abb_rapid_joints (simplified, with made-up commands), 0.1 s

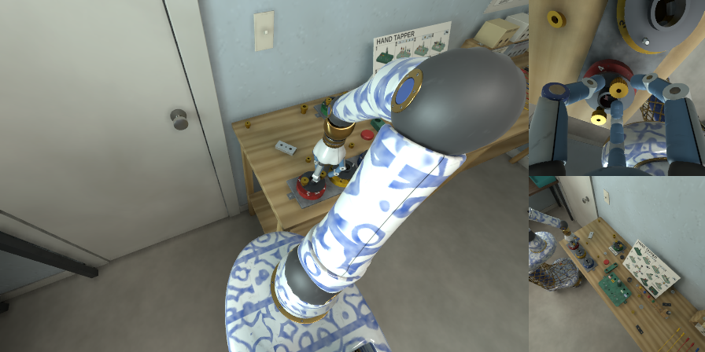R joints 80 15 47 126 -17 44 158, 336 -213 82, 0 -1 -100, -100 0 0, 37, tips 0 -26 147, 24 15 147, -23 13 147. Torso joints 522. Base. Head -22 55. Camera 7 124 676, 53 -21 -82, -37 -93 0
MoveAbsJ [79.8,15.2,46.9,126.3,-16.7,43.8,158.1], v10, fine, tool0;
g_MoveTo 37.1;
Set_thumb [0.0,-25.6,146.5];
Set_index [23.6,14.6,147.1];
Set_middle [-22.8,13.2,146.7];
Set_torso [522.3];
Set_base [0.0,0.0,0.0];
Set_head [-21.9,55.0];

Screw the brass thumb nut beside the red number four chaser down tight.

MoveAbsJ [85.0,17.0,53.1,126.1,-19.7,45.0,135.4], v300, fine, tool0;
g_MoveTo 36.4;
Set_thumb [0.0,-25.7,146.5];
Set_index [22.6,13.1,146.6];
Set_middle [-22.6,13.1,146.8];
Set_torso [521.3];
Set_base [0.1,0.0,0.0];
